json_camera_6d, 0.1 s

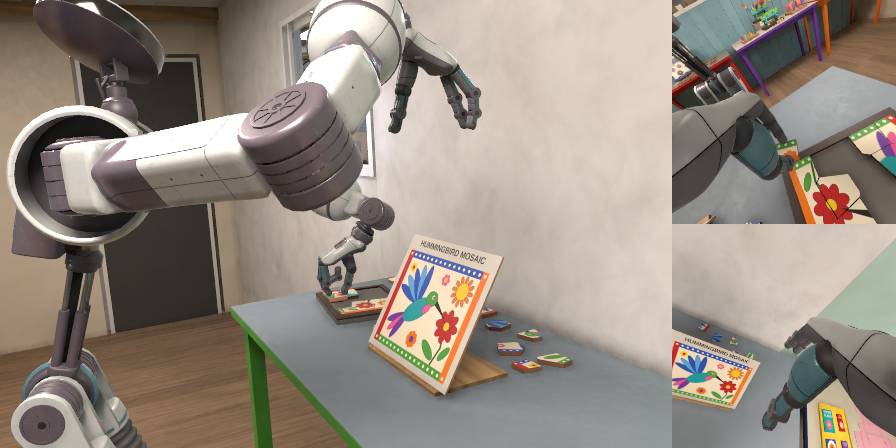R 178 -190 1037, 7 98 16, 97 -10 23, 119, tips 21 -14 152, 30 130 154, 6 130 155. L 2 189 1607, 3 95 30, 98 -9 19, 12, tips 22 -36 152, 24 -81 154, 9 -56 79. Base. Camera 538, -6 -99 -16
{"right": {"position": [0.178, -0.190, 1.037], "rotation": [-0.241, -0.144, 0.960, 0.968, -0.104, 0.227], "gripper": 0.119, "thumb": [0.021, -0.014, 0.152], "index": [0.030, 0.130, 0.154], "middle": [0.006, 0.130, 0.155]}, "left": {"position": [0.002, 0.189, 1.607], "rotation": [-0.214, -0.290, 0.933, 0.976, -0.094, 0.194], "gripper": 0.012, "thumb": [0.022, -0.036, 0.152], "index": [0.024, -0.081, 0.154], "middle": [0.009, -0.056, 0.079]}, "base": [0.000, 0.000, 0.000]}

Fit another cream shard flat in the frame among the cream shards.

{"right": {"position": [0.178, -0.189, 1.037], "rotation": [-0.241, -0.143, 0.960, 0.968, -0.101, 0.228], "gripper": 0.119, "thumb": [0.021, -0.014, 0.152], "index": [0.030, 0.130, 0.154], "middle": [0.006, 0.130, 0.155]}, "left": {"position": [0.002, 0.183, 1.661], "rotation": [-0.313, -0.303, 0.900, 0.950, -0.112, 0.293], "gripper": 0.000, "thumb": [0.023, -0.050, 0.149], "index": [0.026, -0.067, 0.150], "middle": [0.009, -0.056, 0.080]}, "base": [0.000, 0.000, 0.000]}
